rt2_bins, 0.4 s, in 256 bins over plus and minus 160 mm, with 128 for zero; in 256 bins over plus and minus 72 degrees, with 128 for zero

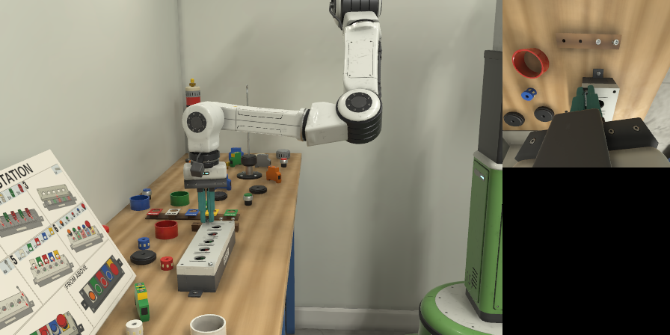R 682 303 67, 0 0 -100, -98 -21 0, 8. Base. Camera 435 1451 459, 12 -97 -23, -99 -12 -3

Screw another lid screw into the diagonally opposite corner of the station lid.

0 128 128 128 128 128 47 255 128 128 128
